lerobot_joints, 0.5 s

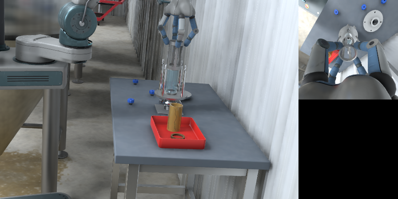R joints 45 -46 13 95 0 73 16, 555 -108 274, 0 0 -100, 97 -26 0, 51, tips 0 -35 157, 35 0 157, 0 35 158, -36 0 157. Torso joints 586. Camera -151 -1603 577, 36 88 -31, 93 -35 10
{"j1.pos": 44.6, "j2.pos": -46.0, "j3.pos": 12.7, "j4.pos": 94.5, "j5.pos": 0.3, "j6.pos": 72.7, "j7.pos": 16.3, "grip.pos": 32, "thumb_x.pos": 0.0, "thumb_y.pos": -34.9, "thumb_z.pos": 156.9, "index_x.pos": 34.6, "index_y.pos": 0.0, "index_z.pos": 157.3, "middle_x.pos": 0.0, "middle_y.pos": 35.3, "middle_z.pos": 157.8, "ring_x.pos": -35.8, "ring_y.pos": 0.0, "ring_z.pos": 157.2, "t1.pos": 586.1}

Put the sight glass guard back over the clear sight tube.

{"j1.pos": 44.8, "j2.pos": -46.2, "j3.pos": 12.9, "j4.pos": 95.3, "j5.pos": 0.2, "j6.pos": 71.7, "j7.pos": 16.3, "grip.pos": 23, "thumb_x.pos": 0.0, "thumb_y.pos": -22.8, "thumb_z.pos": 152.5, "index_x.pos": 15.6, "index_y.pos": 1.0, "index_z.pos": 150.3, "middle_x.pos": 0.0, "middle_y.pos": 14.0, "middle_z.pos": 150.0, "ring_x.pos": -16.9, "ring_y.pos": 1.0, "ring_z.pos": 150.2, "t1.pos": 586.2}
